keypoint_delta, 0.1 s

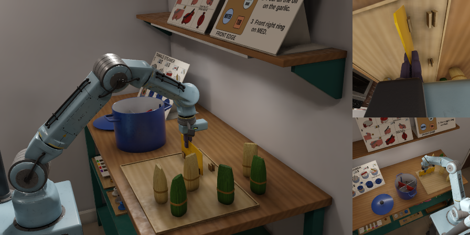R 11 627 1372, 0 100 0, 94 0 35, 1. Camera 706, -2 35 94, 100 5 0

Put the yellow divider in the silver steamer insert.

R500470501505500501497500498
